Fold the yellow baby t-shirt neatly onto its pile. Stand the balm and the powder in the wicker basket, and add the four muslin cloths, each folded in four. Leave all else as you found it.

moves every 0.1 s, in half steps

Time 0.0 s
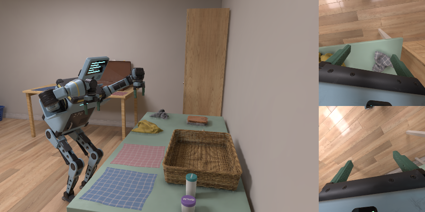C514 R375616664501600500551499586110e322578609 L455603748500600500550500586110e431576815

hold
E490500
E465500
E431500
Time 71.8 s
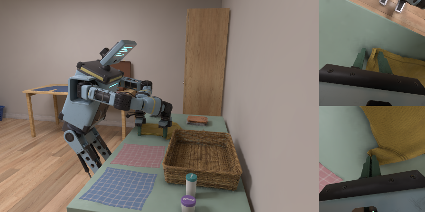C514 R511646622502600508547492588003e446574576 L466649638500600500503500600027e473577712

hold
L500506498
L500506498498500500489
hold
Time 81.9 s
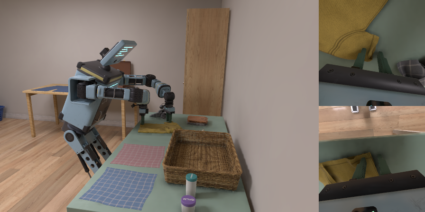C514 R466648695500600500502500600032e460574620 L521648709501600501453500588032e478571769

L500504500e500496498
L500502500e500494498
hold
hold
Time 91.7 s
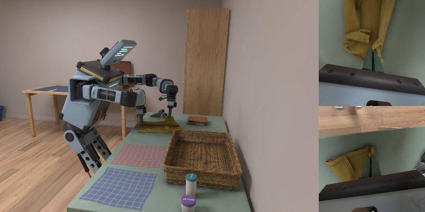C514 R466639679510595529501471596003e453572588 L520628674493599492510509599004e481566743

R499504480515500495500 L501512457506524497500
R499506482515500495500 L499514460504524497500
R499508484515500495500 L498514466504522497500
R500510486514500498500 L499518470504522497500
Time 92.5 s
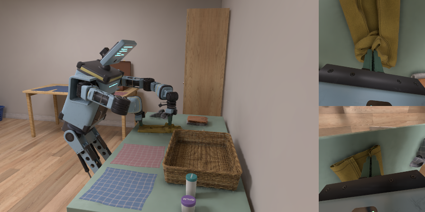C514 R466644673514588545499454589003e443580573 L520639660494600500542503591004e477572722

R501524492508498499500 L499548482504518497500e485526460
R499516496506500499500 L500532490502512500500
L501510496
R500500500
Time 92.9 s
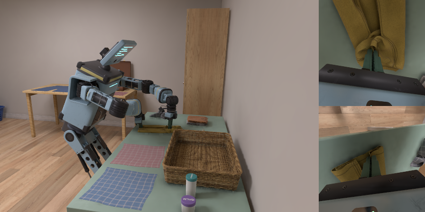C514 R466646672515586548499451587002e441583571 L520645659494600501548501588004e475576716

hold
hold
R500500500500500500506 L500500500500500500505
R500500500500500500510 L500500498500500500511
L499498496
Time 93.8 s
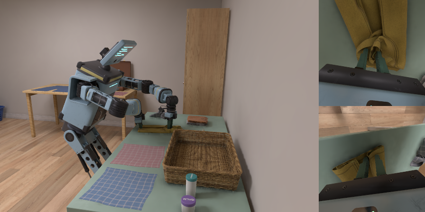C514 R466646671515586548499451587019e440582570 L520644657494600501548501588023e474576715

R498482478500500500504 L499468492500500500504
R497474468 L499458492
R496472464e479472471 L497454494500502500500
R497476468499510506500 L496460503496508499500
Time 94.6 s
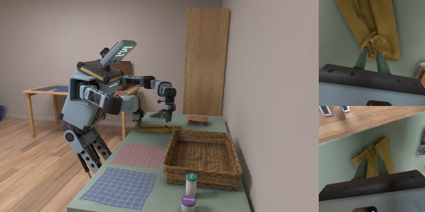C514 R464637659513588546519453586026e433575561 L517630660496600497560505580030e479567727

R494484477500526514503 L469480546491520497500
R494484477500526514500 L464480551491520497500
R496484478499526516500 L461484555494522499500
R497486480499526516500 L461484555494522499500
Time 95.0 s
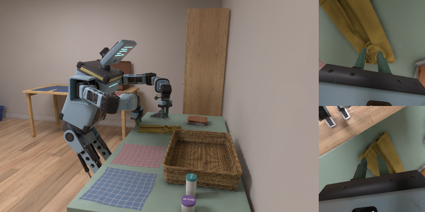C514 R463633654512590543541456580029e430573558 L510626671498600491572507569030e481563745

R495488481501526516504 L459486554492520499503
R495490481501526516500 L458490550492520499500
R495492485498526514500 L457492546494522499500e489494569
R497494484498526514500 L458494538494522499500e488494561
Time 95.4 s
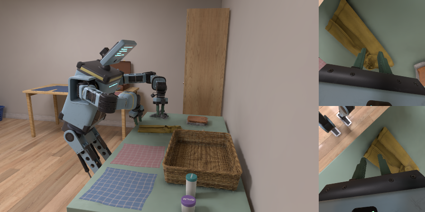C514 R462631650510591541560462570033e428572556 L501623681498599486582510556033e480562762

R497496484499526516500 L459496531494520499500e488498551
R498498486498526514500 L460500525494520499500e489502542
R496500489498526513500 L461500521496520499500
R496500489498528511500e495492495 L461502519497520496500
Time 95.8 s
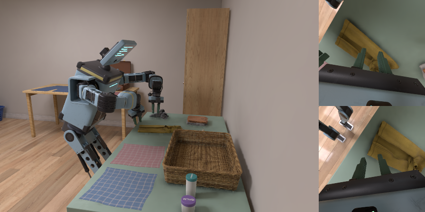C514 R462630647508592538576470557033e427571555 L492623687497598482590511543033e477562771

R496500489498528511500e495492495 L460504517499520496500
R496500489498528511500e495494497 L460504517499520496500
R496500489498528511500 L460506517498520498500
R496500489496528511500 L460508517498520498500
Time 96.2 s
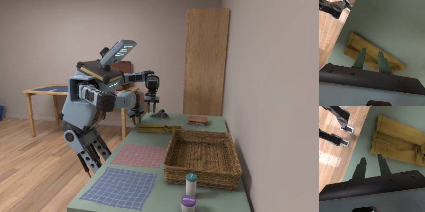C514 R461630645508593535589477540033e426570555 L483624691497598481595508529033e475562777

R494500489496528511500 L460510517499520496500
R494500491498528511500 L460510515499520496500
R494500491498530511500 L458512513497520496500
R493500493498528513500 L457514511497520496500
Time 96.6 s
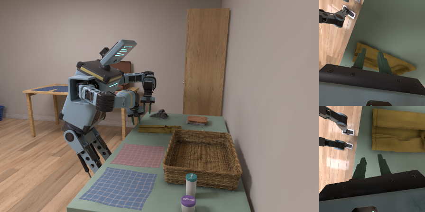C514 R460630643507595532597486520033e425570554 L475626694497598480599506514033e474564781

R493500495498528511500 L458516513498520498500
R493500495498528511500 L457518511498520498500e495504509
R493500495498526511500e502494502 L459518509499518496500
R497500496497516507500 L474510504500512498500
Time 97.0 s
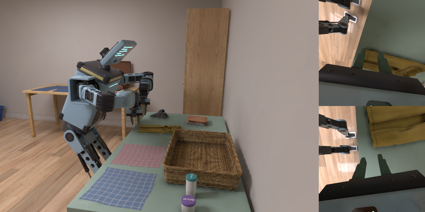C514 R458630641506596529600494500033e425569554 L466630696497598480600503499033e473565783

R500500500498506502500 L490504502
hold
hold
R504512522500500500504 L492512467500500500504
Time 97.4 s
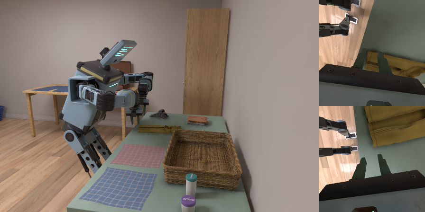C514 R458630642505596528600495497033e426569555 L464631696496598479600503497033e473566783

R509526541500500500506 L487526433500500500505
R510532545 L485532425
R510528537502500500500 L487530437
R505526528 L488528455
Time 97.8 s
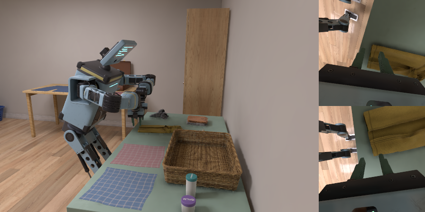C514 R460636650505596529600496497039e433573561 L462636682496598480600503497038e478570768

R503528518 L491528471
R502530510 L498528486500500500503
R501528504e505510507 L499528496
R500526500 L500526500
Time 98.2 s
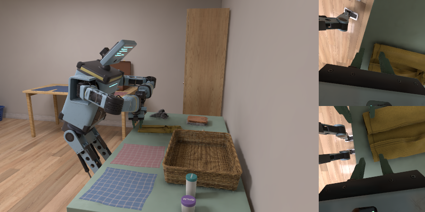C514 R460642653505596529600496497039e435576564 L461643679496598480600503497041e479575763

R500524498 L500524500e500508498
R500520500 L500520500
R500516500 L500514500
R500512500 L500512500
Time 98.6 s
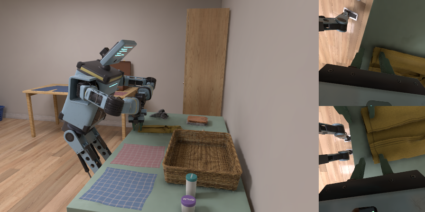C514 R460647653505596529600495497039e435578564 L461647679496598480600504497041e479577763

R500508500 L500510500
R500506500
hold
hold
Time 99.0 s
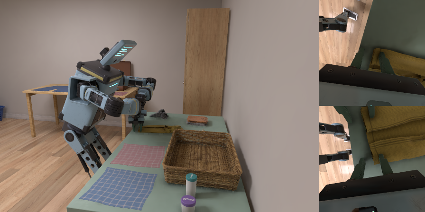C514 R460648653505596529600495497039e435579564 L461648679496598480600503497041e479577762

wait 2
R500502500 L500502498
R500504502 L500504498
R500506502
R500506502 L500504500
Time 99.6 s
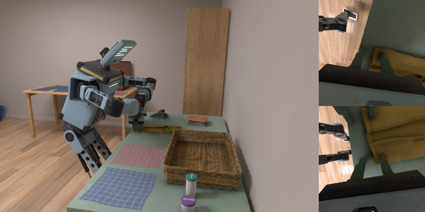C514 R460649653505596529600495497038e435579564 L461648678496598480600503497041e479577762

R500506500
R500504500500500500492 L500504500498500500490
hold
hold
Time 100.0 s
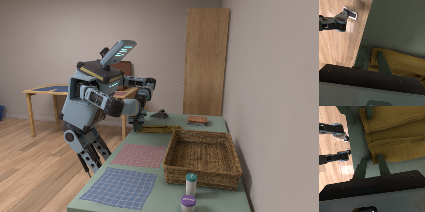C514 R461649653506596529600495497031e435580564 L461649678497598479600503497031e479578763

hold
R500506500500500500489 L498504500500500502489
hold
R498504500500500502500
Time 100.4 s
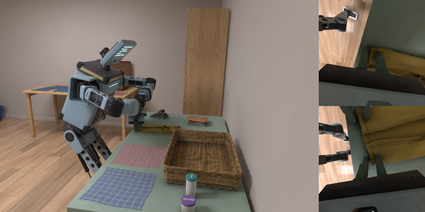C514 R461649653506595529600494497020e435580564 L461649678496598479600503497020e479578763

L500504500
R498506500500500502490 L500504500500500500490
hold
hold
hold
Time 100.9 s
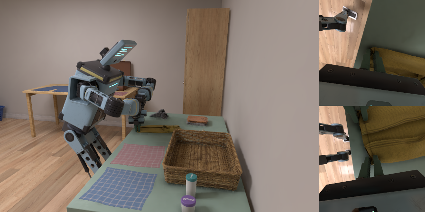C514 R461649653506595529600495497011e435580564 L461649678497598479600503497010e479578763

R498506500500500502495 L498506500502500502495
R498506500500500502495 L498506500502500502495
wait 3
L500504500
hold
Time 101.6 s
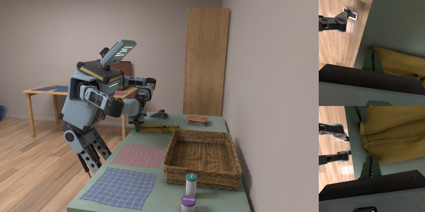C514 R461649653506595529600495497004e435580564 L461649678496598480600503497004e479578762

hold
L498506500
hold
hold
hold
hold
hold
hold
R498506498
hold
hold
hold
hold
hold
R498508500
hold
R498506500
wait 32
R502488500498500498500 L502486502500500498500
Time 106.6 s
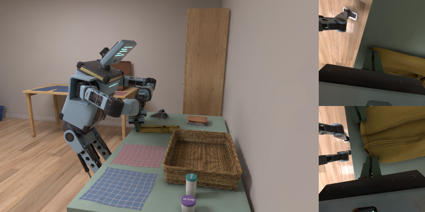C514 R461648653506595529600495497004e435580564 L461649678496598480600503497004e479578762

R506470499497500494500 L506468501497500494500
R510458500499502492500 L512458500497498492500
R512456500499502492500 L514458500499498492500
R518458499497500492500 L518458499499500492500
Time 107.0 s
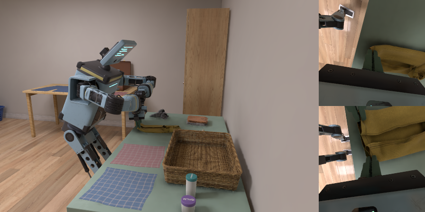C514 R463640653511595527599489496004e436576564 L463640678502598478600497498003e479573764

R520460501497500494500 L520460499499500494500
R525462502499502494500 L524462500499498494500
R528464499 L531464501499498494500
R534464498499500496500 L536464498499500496500
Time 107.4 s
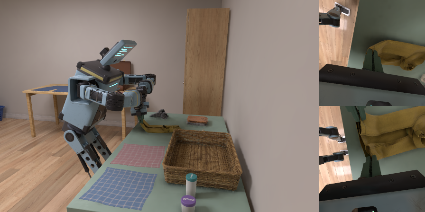C514 R468631653515595527599486496004e437571564 L469631678506597477600493499003e479568765

R538466499499500496500e510474509 L540466497499500496500e499472506
R542468499499500494500 L544470498499500496500
R544472498 L547472500499500496500
R547474500 L549474500
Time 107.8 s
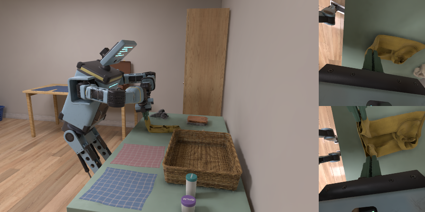C514 R477625653518595526598483496004e439567566 L478625678509597477600491499003e479563767

R549478500501500504500 L550478497500500502500
R553480499501500506500 L554480497501500506500
R553482499501500506500 L557482498501500506500
R554486497501500506500 L557486498501500506500
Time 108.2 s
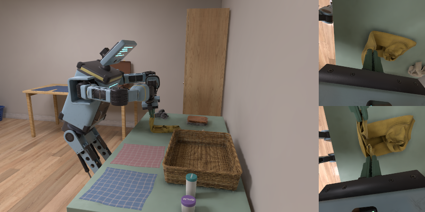C514 R489620653514595527599487496004e442565570 L490620678505597477600495499003e479562766

R555492499501500506500 L557492498501500506500e503496483
R555498499501498506500 L557498498501500506500
R553502499501498508500 L557502498501502508500
R554504497501500508500 L557506498503502508500
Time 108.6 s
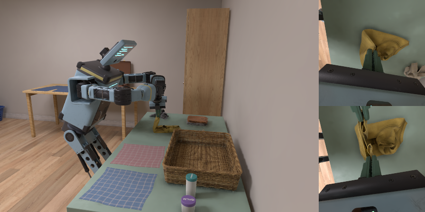C514 R500620652508596528600493497004e446566576 L502620678499598478600501497003e479563763

R555506499501500508500 L559506498503500508500
R551508499501498508500 L554508497501500508500
R549508500501498508500 L550510497501500508500
R546510498501500508500 L548510498501500506500
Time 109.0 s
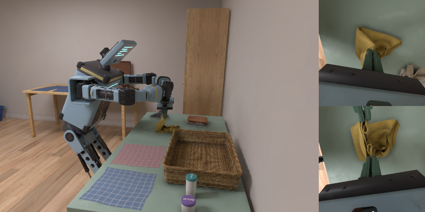C514 R511621652501596529600499498004e451568584 L513622677493598480600507497003e480566756

R544516498501500506500 L546514498501500506500
R542522499501500504500 L544522498501500506500e503510461
R540524499501498504500 L542526499501502506500e501510459
R538528498501498506500 L538530499503502504500
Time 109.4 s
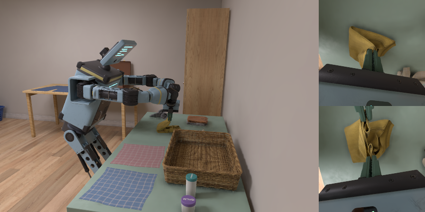C514 R520626652497595530600504499004e455571594 L523626677487597481599512496003e481568748

R534534498501500506500 L534534498503500504500
R528542499501500504500 L530542499501500504500
R524548500501500504500 L526548500501500504500
R522558500501500504500 L522558500501500504500
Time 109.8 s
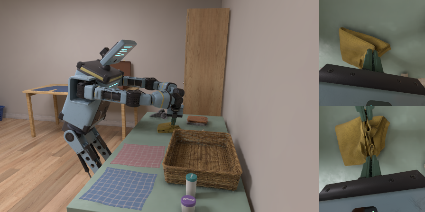C514 R526636652493595531600508499004e458576605 L529636677484597482599516496003e480574739

R518558501500500502500 L518558499501500504500
R510538500 L512540498
R504512499500500500500 L504514499
R502500498
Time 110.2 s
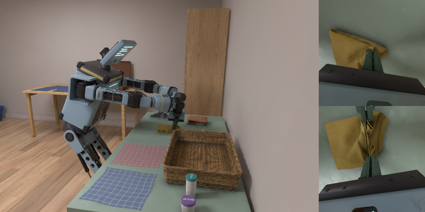C514 R528642651492595531600509499004e459580613 L531642677482597482598517496003e479578732

hold
hold
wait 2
L500500500
hold
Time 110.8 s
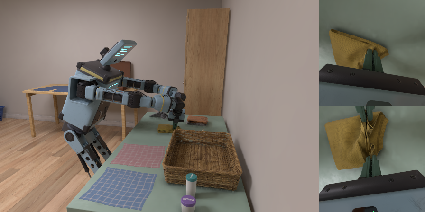C514 R528642652492595531600509499004e459580613 L531642677483597482598517496003e479578732

R502502500500500498500 L504502499500500498500
R504502499499500492500 L510504498499500492500
R504502499498502490505 L510504498498500490506
L506502499
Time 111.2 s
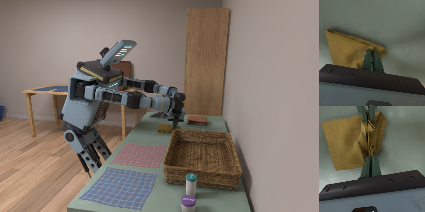C514 R528643651497595530600504498008e458580610 L532643677487597481599512496008e479579734

R500500500500500498500
hold
R500502500500500500509 L500500500500500500508
hold
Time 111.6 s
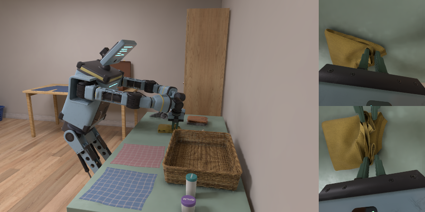C514 R528643651497595530600504498017e458580609 L533643677487597481599512496016e479579734

hold
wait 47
R500500500500500500508 L500500500500500500508
hold
hold
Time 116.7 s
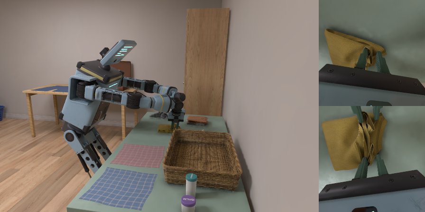C514 R528643652497595530600504498025e458580609 L533643677487597481599512496024e479579734

hold
R504500499500500498500 L504500499500500498500
R512500500499500496500 L512500498499498496500
R522498500499500492500 L522500498499498494500
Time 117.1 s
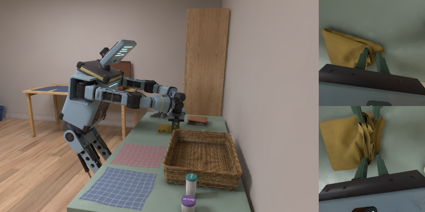C514 R530643651499595530600502498025e458580610 L534643676489598481599510497024e479578733

R531498501499502492500 L530500499501500492500
R532498499499502492500 L531500501501500492503
R526498500499502492500 L526498500499498492500
R520490497499500494504 L521490503499498494503
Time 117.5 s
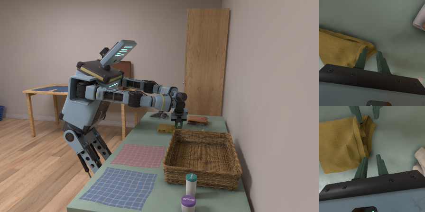C514 R536642651505596529600496497025e459579617 L540643677495598480600505498028e478578728

R510478496499500496500 L513478504499500496500
R503466491 L508464509
R500460486 L506456513
R495458485500494500505 L502456514500496500505
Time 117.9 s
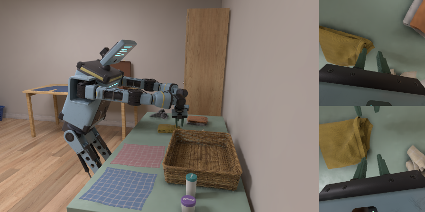C514 R537635649506596529600495498033e459576614 L542635679496598480600503498033e479575730

R489462482497484496500 L499462518500486502500e510472535
R482464481497476494503 L493466519503478504504
R472468476497474494500 L487470520503476506500
R461470472499472494504 L482472523503476506503
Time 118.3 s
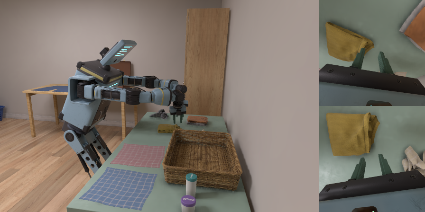C514 R532627645505596527598491515041e458572603 L540628683497598481599506513040e481570738

R450470470499472492500 L476470526501476506500
R440470468497474494503e469476414 L469472530501478506503
R431472465497474494500 L463474531503478506500
R425472462497474494503 L459476533503476504504
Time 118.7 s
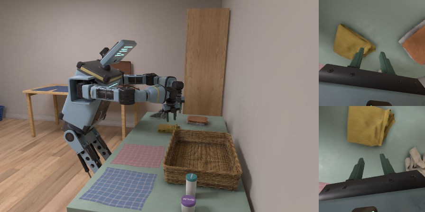C514 R519621637505596526593486534047e451567584 L533622689497598482595509530047e481566751

R416476458499472494500 L455480534503476504500e491480568
R409476455499472494504 L450482539501478506503e489478567
R400478452497474494500 L446484540501478506500
R421482463497480496500 L457486532501482504500
